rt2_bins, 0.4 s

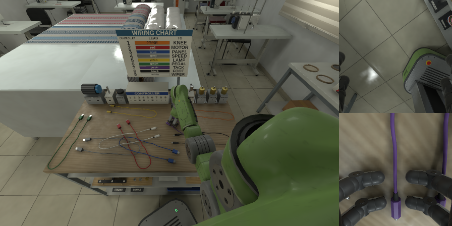R 522 -343 -2, 0 0 -100, -29 96 0, 23, tips 18 -20 131, 18 20 131, -18 20 131, -18 -20 130. L 299 499 26, 0 0 -100, 38 -93 0, 126, tips 18 74 147, 18 -74 147, -18 -74 147, -18 74 147. Base. Head -30 50. Camera 99 -38 700, 56 -32 -76, -50 -87 0

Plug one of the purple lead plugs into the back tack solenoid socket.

0 128 128 128 128 128 128 234 128 133 128 128 121 128 128 121 128 128 135 128 128 128 128 128 128 128 0 128 128 128 128 128 128 128 128 128 128 128 128 128 128 128 128 128
